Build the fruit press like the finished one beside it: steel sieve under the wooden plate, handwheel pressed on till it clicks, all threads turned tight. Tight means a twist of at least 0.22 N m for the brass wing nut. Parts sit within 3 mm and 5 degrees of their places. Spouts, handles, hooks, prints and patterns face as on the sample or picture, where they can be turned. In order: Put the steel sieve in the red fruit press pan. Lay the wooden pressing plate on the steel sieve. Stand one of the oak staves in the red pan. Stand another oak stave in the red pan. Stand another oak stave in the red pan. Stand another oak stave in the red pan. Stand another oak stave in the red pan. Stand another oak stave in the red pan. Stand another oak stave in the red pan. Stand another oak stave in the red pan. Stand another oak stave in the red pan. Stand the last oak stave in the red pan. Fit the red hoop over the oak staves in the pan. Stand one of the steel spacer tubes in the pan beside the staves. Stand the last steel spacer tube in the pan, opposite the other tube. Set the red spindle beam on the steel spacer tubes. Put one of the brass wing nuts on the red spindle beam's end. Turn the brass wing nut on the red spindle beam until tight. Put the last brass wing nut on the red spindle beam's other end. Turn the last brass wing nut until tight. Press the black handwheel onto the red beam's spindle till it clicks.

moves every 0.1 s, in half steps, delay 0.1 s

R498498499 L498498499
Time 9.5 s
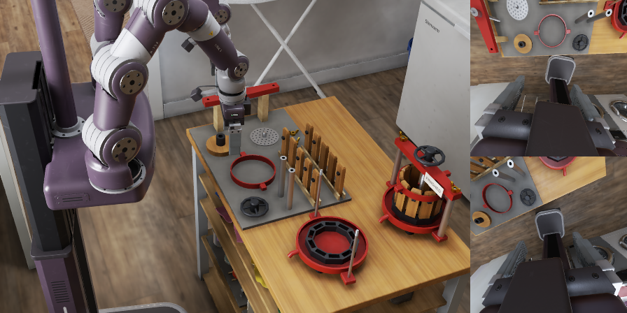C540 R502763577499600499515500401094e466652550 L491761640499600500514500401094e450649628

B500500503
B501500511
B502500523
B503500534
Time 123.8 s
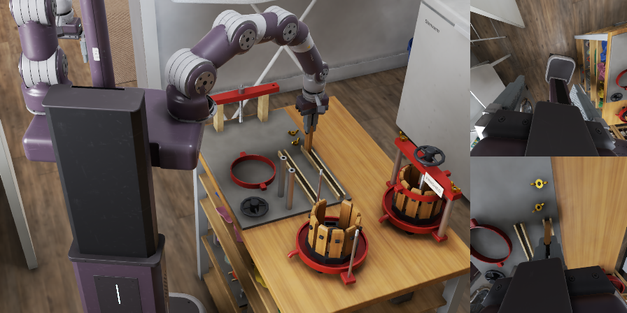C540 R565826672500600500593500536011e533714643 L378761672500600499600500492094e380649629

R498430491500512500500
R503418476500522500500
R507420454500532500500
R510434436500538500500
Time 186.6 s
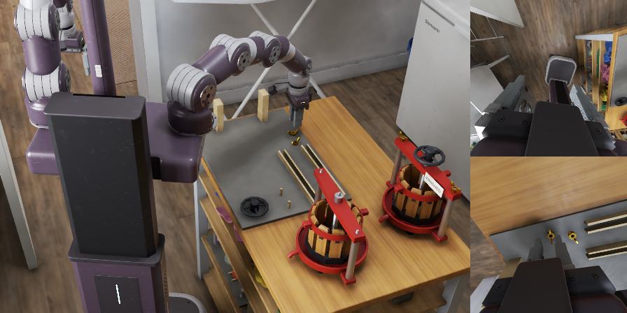C540 R557839699500600500529500404027e523740655 L378773672500600499600500492094e380659630

hold
hold
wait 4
R502504494
R502514492500502500500
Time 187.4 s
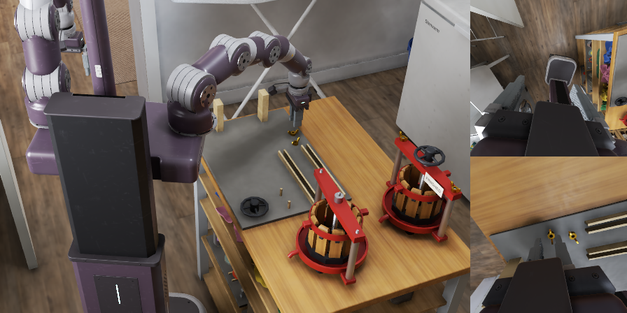C540 R557839699500600500529500404027e523740655 L378773672500600499600500492094e380659630

R502528492
R502534492500502500500
R502530494
R501520498501500498488
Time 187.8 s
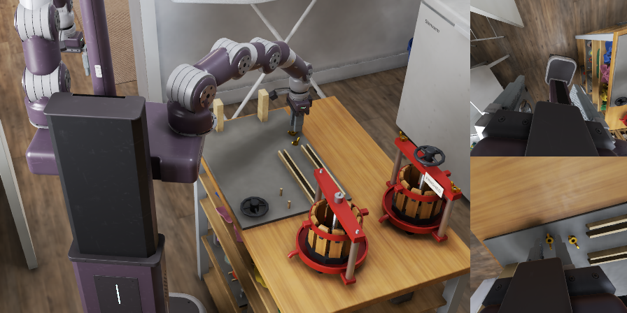C540 R557845698500600500528500404027e523745654 L378773672500600499600500492094e380659630

R499512498
hold
R498498499
R498498499500500500485
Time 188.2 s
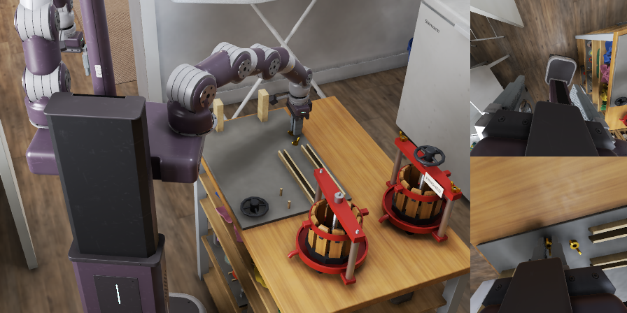C540 R558848697500600500528500404015e523749654 L378773672500600499600500492094e380659630

hold
R499494498
R499482498
R500466494500502500500
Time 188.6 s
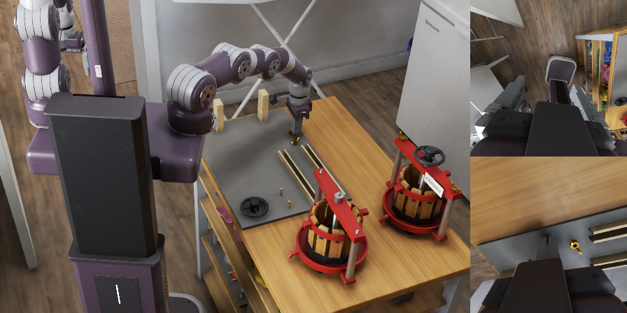C540 R558848698500600500528500404003e523749654 L378773672500600499600500492094e380659630

R510454474500506500500
R521450448500508500500
R530454423500510500500
R537458407500512500500
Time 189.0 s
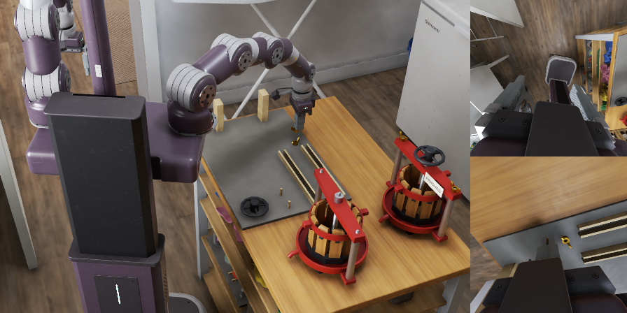C540 R560840693500600500525500403003e526737652 L378773672500600499600500492094e380659630

R539462399499514502500
R540464397498516501500
R538464396498518499500
R534464395498518499500
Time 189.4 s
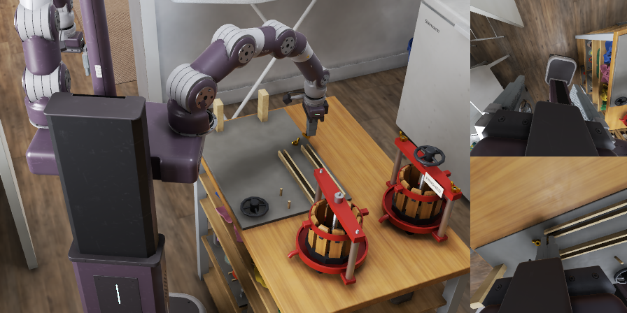C540 R568832673500600501515501401003e533723642 L378773672500600499600500492094e380659630

R532464397498518499500
R530464394498520499500
R528462394498524501500
R527462393498524501500
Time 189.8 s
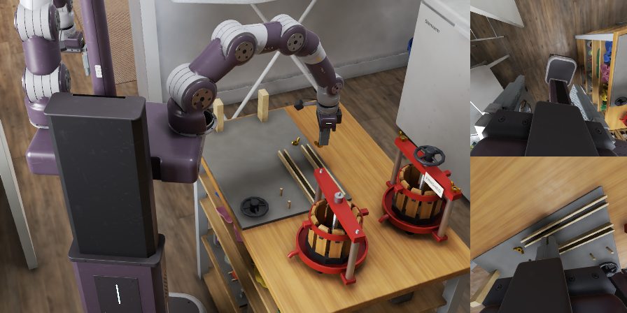C540 R576825651501600501501501400003e538713629 L378773672500600499600500492094e380659630

R525464393498526499500
R523464392498526499500e505472433 Le500498500
R519464391498528499500
R517462390500528500500
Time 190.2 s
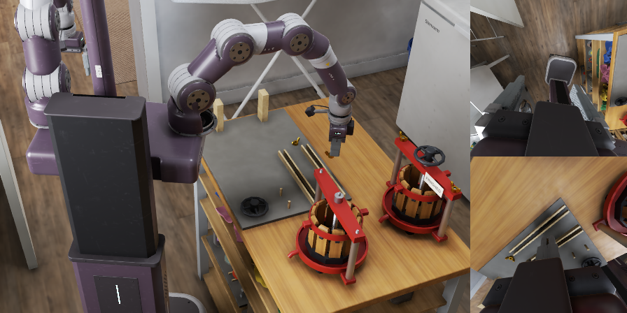C540 R581818629500600501483501402003e540705615 L378772672500600499600500492094e380659630

R515464390499528502500
R515464390498526501500
R513464391498526499500
R509462390498526499500
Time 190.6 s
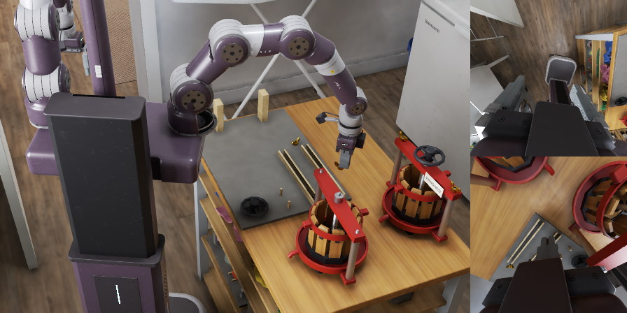C540 R585810607500600501463501407003e540700601 L378772672500600499600500492094e380659630

R505464389498526501500
R502464390498524501500
R502464390498522499500
R500464390498520499500
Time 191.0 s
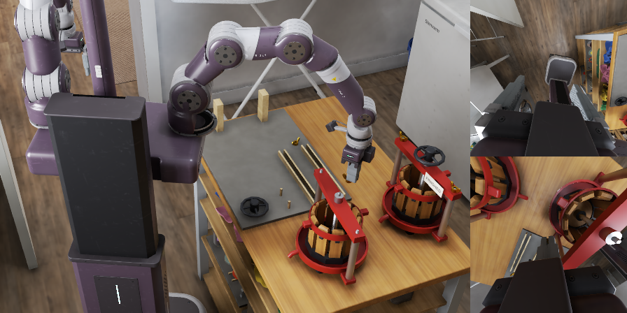C540 R586803584500600500447500415003e538695588 L378772672500600499600500492094e380659630

R499464389500520500500
R496464391500518500500
R492464390498516501500
R492464391498514501500
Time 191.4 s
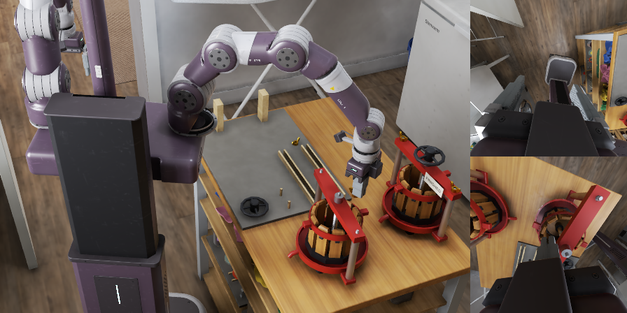C540 R586796561500600501435501424003e536693576 L378772672500600499600500492094e380659630

R489466393498514499500
R487468401498512499500
R489474422498510499500
R492482450
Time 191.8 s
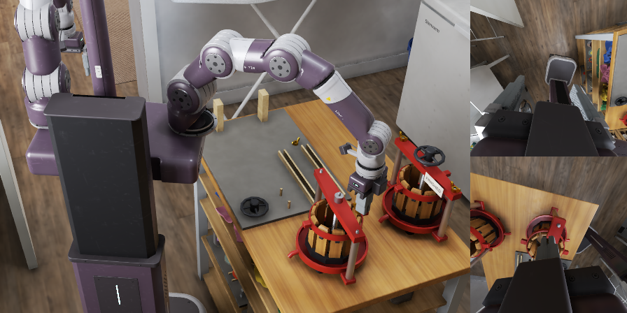C540 R584789539501600500428501431003e533692565 L378772672500600499600500492094e380659630

R496490476
hold
R498498501500502500500
hold
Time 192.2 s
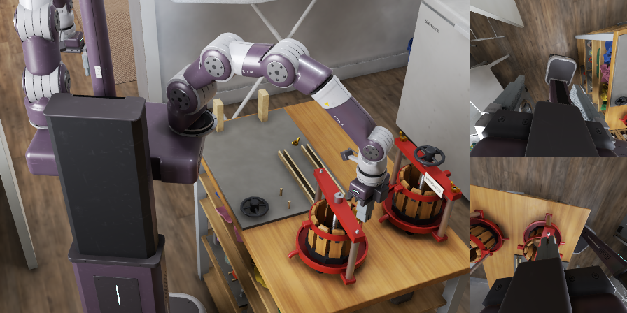C540 R583787532500600500426500432003e532693561 L378772672500600499600500492094e380659630

R498500501500500500500
R497514503
R498530506
R498542506
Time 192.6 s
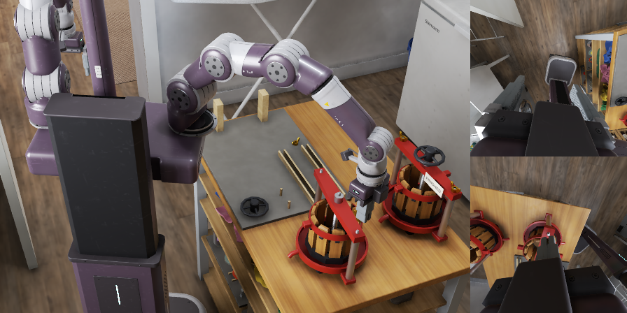C540 R583788532500600500426500433003e532694561 L378772672500600499600500492094e380659630

R497546503
R498538501
R498524501
hold
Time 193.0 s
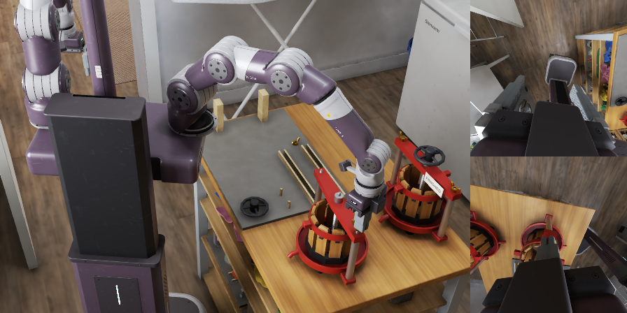C540 R583798533500600500426500433003e534699560 L378772672500600499600500492094e380659630

hold
R496500501500512500500
R496502501500526500500
R494502500500534500500
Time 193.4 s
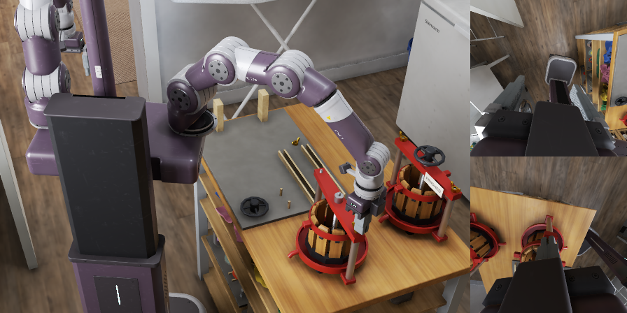C540 R583799533500600500424500435003e535699560 L378772672500600499600500492094e380659630

R494502500502538501500
R494502500502538501500
R494502500500538500500
R494502500500540500500
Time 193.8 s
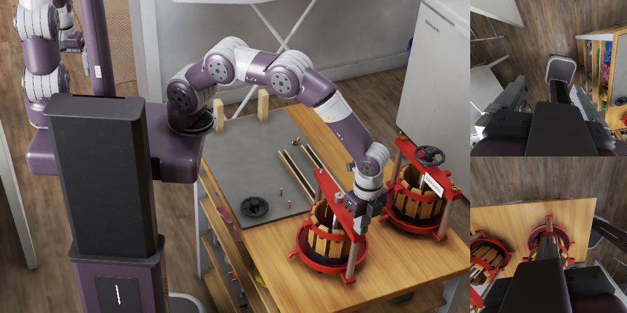C540 R583799533500600500410500457003e535699560 L378772672500600499600500492094e380659630

R494502500502540501500
R494502500502540501500
R494502500500540500500
R494502500500536500500
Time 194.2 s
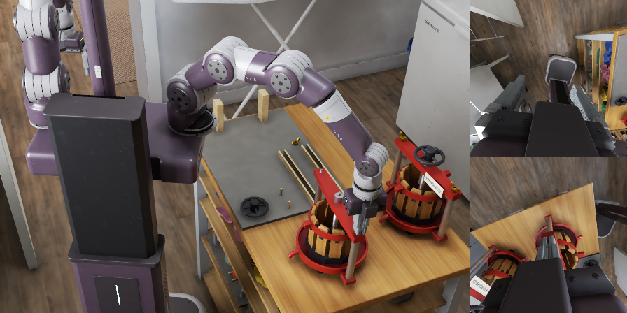C540 R582799532500600500401500484003e534699560 L378772672500600499600500492094e380659630

R494502500502530501540
R494502500500518500540
R496502501500506500540
R496502501500502500540
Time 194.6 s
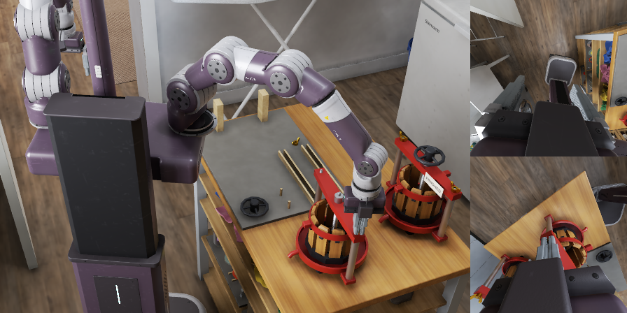C540 R582799532500600500400500505003e534699560 L378772672500600499600500492094e380659630

R496502501500500500539
R498496501500500500500
R497496503
R492494512
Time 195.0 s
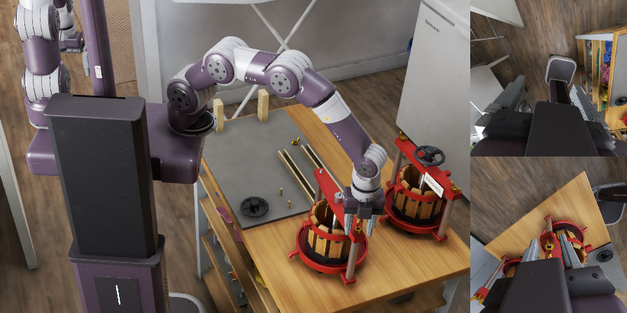C540 R581799532500600500400500505043e534699560 L378772672500600499600500492094e380659630

R487492515500498500500
R484492489500490500500
R482496462500482500500
R474498459500478500500
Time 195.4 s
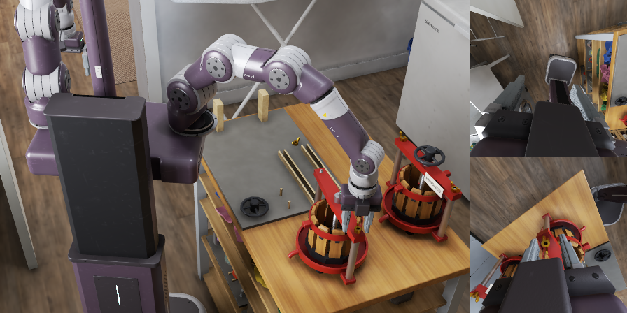C540 R580798533500600500400500502043e533697560 L378772672500600499600500492094e380659630

R466500474500478500500
R463498498500478500500
R461498520500478500500
R468498539500478500500
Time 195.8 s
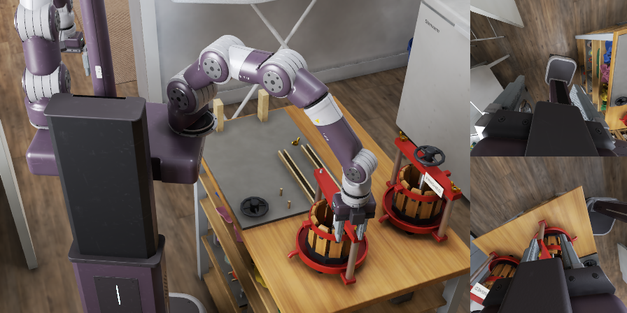C540 R574799527500600500401500486044e530696557 L378772671500600499600500492094e380659630

R479498550499476502500
R498498551499476502500
R513498541500478500500
R528498525500478500500
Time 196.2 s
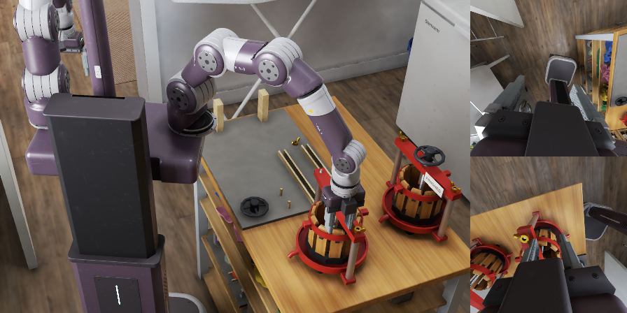C540 R570799536500600500405500469043e528692562 L378772672500600499600500492094e380659630

R538498507500476500500
R540498482500476500500
R540498464501478498500
R533498449501478498500
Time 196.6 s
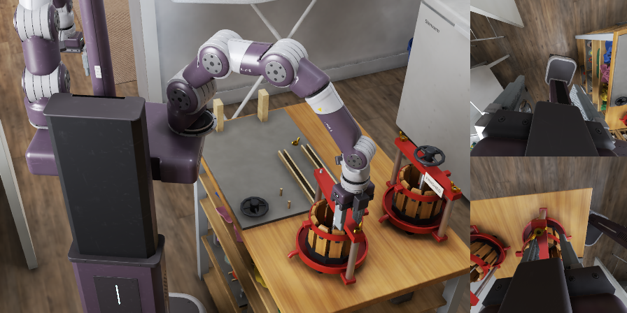C540 R577799537499600500411499454043e532695563 L378772672500600499600500492094e380659630

R525498443501478498500
R504500449500478500500
R484500460498478499500
R466498480499478498500
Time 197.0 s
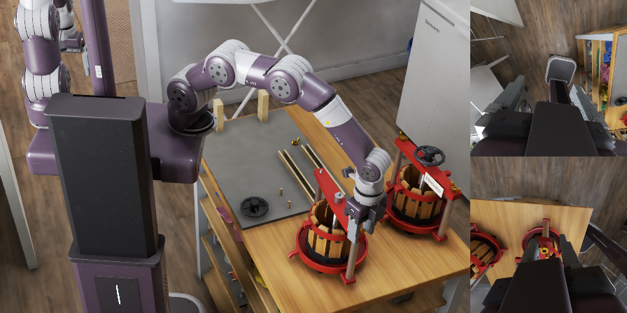C540 R582799527499600501420500440044e534701557 L379772672500600499600500492094e380659630

R457496496498478499500
R454498516498478499500
R456498531500478500500
R469500541499476502500
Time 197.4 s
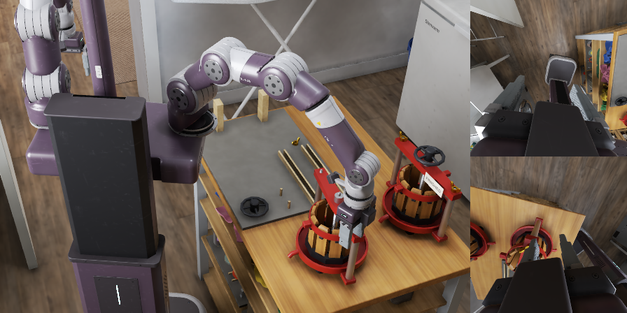C540 R575799525501600500431500427044e530697556 L378772672500600499600500492094e380659630

R488498542499476502500
R509498540500478500500
R527498529502478501500
R543498510502478501500
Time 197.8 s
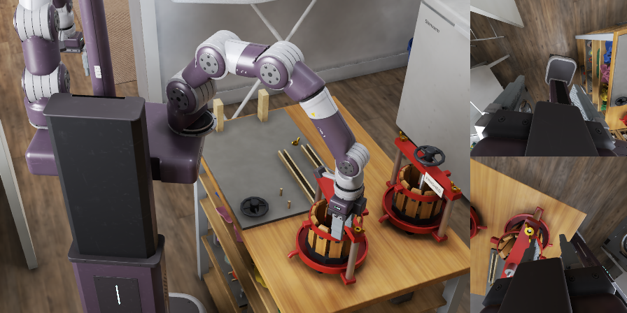C540 R572799533500600499444500417043e529693560 L378772672500600499600500492094e380659630

R552498492500478500500
R556498479501476498500
R553498467501476498500
R532500461501478498500
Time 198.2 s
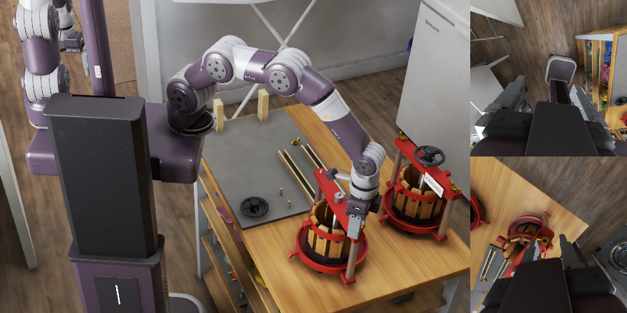C540 R582799532500600500460500409043e535699560 L378772672500600499600500492094e380659630

R507500460499478498500
R485498466498478499500
R466496474498478499500
R453496489498478499500
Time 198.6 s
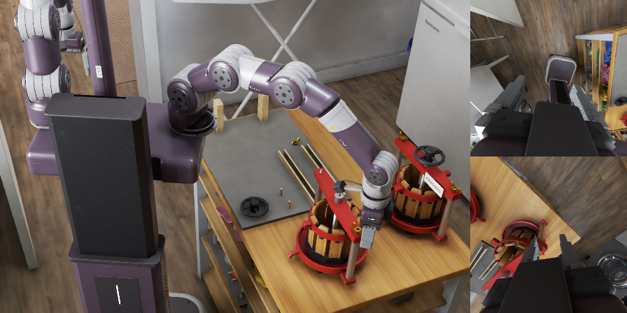C540 R586799525500600501475501403044e536704556 L378772672500600499600500492094e380659630

R448498502498478499500
R451500519500478500500
R465498529500478500500
R487498538499478502500
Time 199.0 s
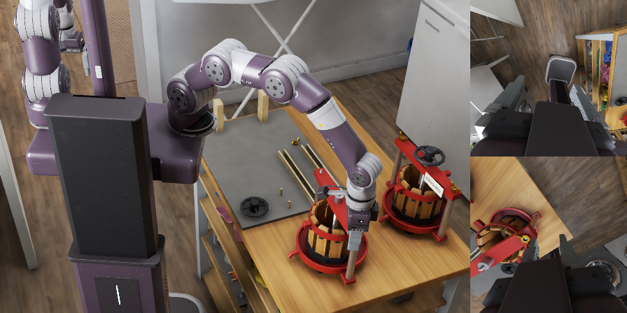C540 R576799525501600500492500400043e531698555 L378772671500600499600500492094e380659630

R507498540499476502500
R529498535502476501500
R547498526502478501500
R558498515500478500500
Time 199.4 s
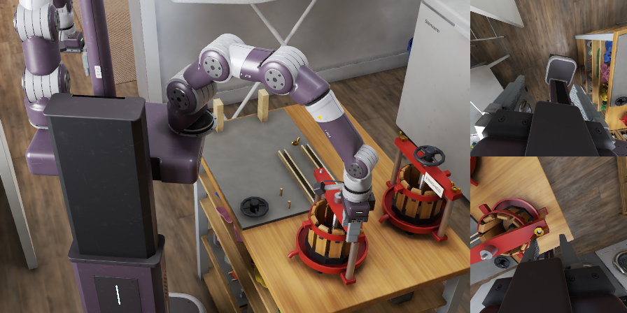C540 R577799531500600500509500400043e532697559 L378772672500600499600500492094e380659630

R562498503500478500500
R549498487501478498500
R531498473501478498500
R506498464499476498500
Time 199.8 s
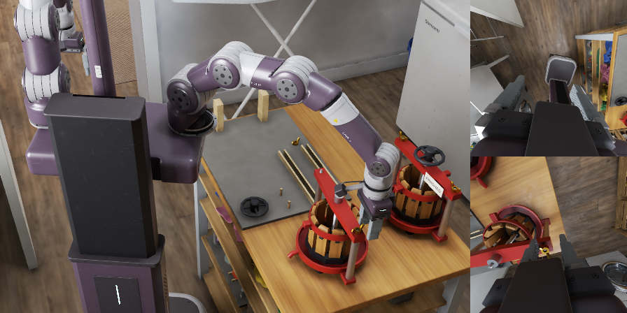C540 R589799532499600500525501403044e538704560 L378772672500600499600500492094e380659630

R486498461499478498500
R466498465498478499500
R455498475500478500500
R449498489500476500500
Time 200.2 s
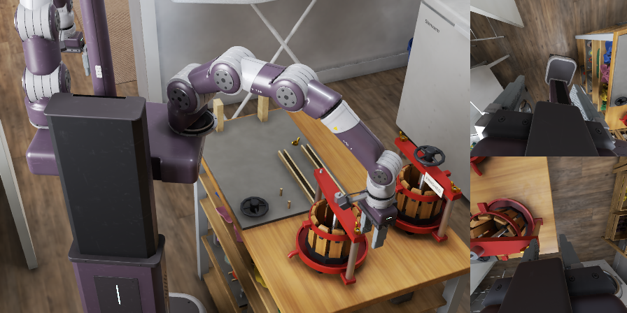C540 R588799525500600500541500409043e537706556 L378772672500600499600500492094e380659630

R455498506500476500500
R468498524500478500500
R485498537499478502500
R510500545499478502500
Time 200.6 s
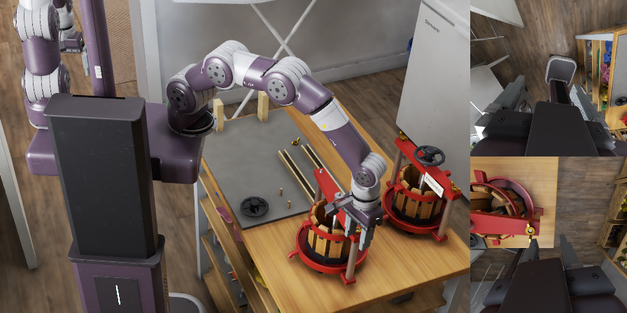C540 R579799525501600500556500417043e533700556 L378772671500600499600500492094e380659630

R530498542500478500500
R526498526500486500500
hold
R501498502
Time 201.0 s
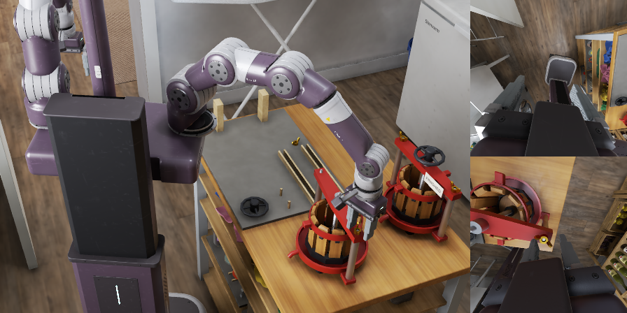C540 R583799532500600500567500426043e535700560 L378772672500600499600500492094e380659630

hold
R498498501
R491502508
R486508513
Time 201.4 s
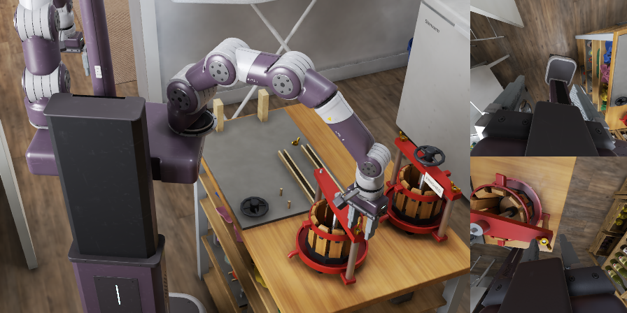C540 R583799533500600500567500426043e535700560 L378772672500600499600500492094e380659630

R489510509
R494510505
R498506501
hold
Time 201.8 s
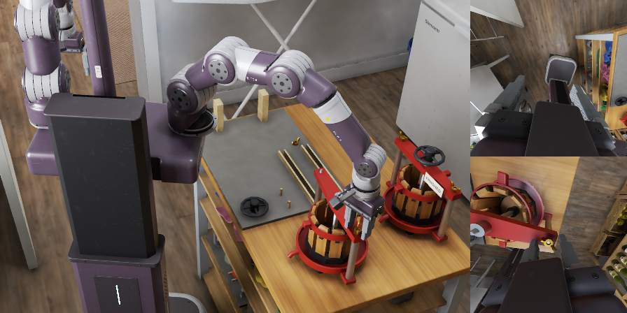C540 R582802535500600500567500426043e535700560 L378772672500600499600500492094e380659630

hold
R498498501500500500460
R498498501500500500460
R498498501500500500465
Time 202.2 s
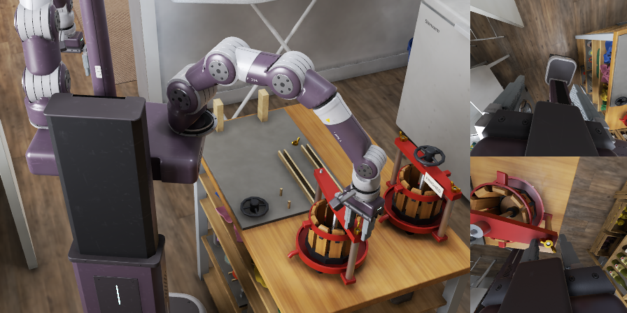C540 R582802534500600500567500426035e535700560 L378772672500600499600500492094e380659630

hold
R498498499501506498500
R498498499501532498500
R498498499500562500500
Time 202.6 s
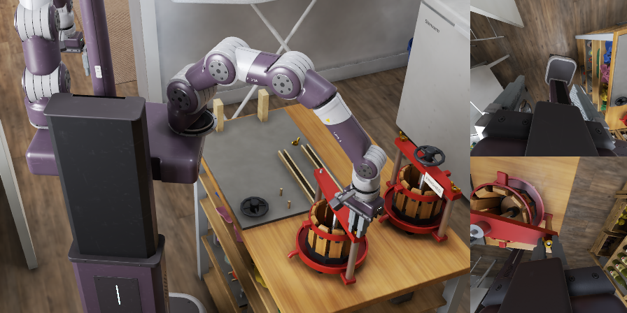C540 R582802535500600501566501425016e535700560 L378772672500600499600500492094e380659630

R500498500500584500500
R500498500500596500500
R500498500500602500500
R500498500500602500500
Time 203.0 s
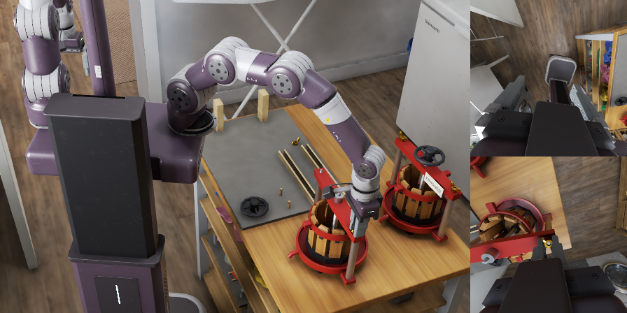C540 R582802535500600500515500401016e535700560 L378772672500600499600500492094e380659630

R500498500500602500500
R499498498500604500500
R499498498501602498500
R499498498501602498500
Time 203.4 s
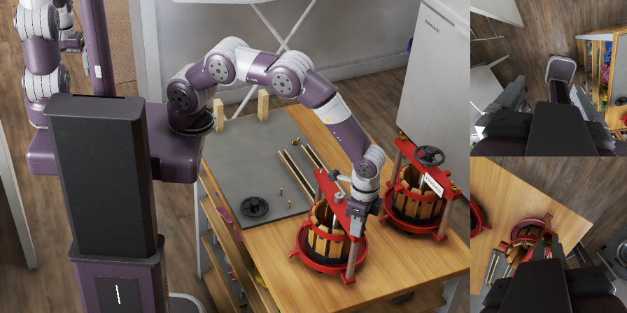C540 R582802535500600500443500418016e535700561 L378772672500600499600500492094e380659630

R499498498501602498500
R499498498501602498500
R499498498501594498500
R499498498501580498500
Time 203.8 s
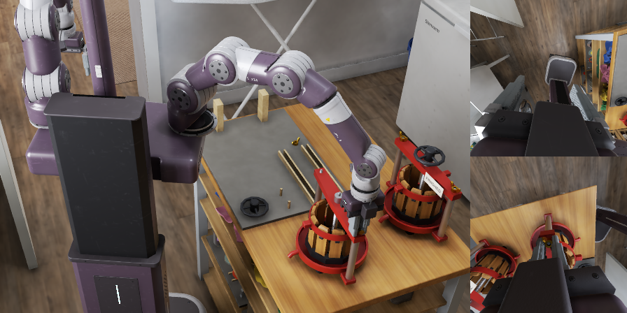C540 R582802535500600500402500478016e535700561 L378772672500600499600500492094e380659630

R499498498500548500500
hold
hold
hold
